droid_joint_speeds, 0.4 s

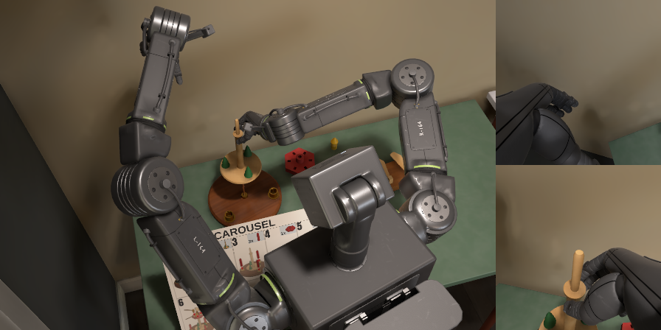R joints 106 35 -106 117 49 -64 132, 548 -25 297, 23 53 -82, 92 -40 0, 12, tips 13 28 104, 20 52 105, 6 53 105, -8 35 48, -18 34 44. L joints 145 16 -120 62 117 -77 38, 581 101 587, 0 0 -100, -100 0 0, 81, tips 13 10 103, 18 -89 104, 3 -90 105, -11 -90 102, -24 -88 86. Torso joints 724. Base. Camera -310 340 1439, 54 -24 -80, -48 -87 -6

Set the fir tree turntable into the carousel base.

[-0.04, -0.04, -0.02, -0.02, 0.00, -0.02, 0.00, 1.00, 0.000, 0.000, 0.000, 0.000, 0.000, 0.000, 0.000, 0.000, 0.000, 0.000, 0.000, 0.000, 0.000, 0.000, 0.000, 0.00, 0.00, 0.00, 0.00, 0.00, 0.00, 0.00, 0.00, 0.000, 0.000, 0.000, 0.000, 0.000, 0.000, 0.000, 0.000, 0.000, 0.000, 0.000, 0.000, 0.000, 0.000, 0.000, 0.000, 0.000, 0.000, 0.000]
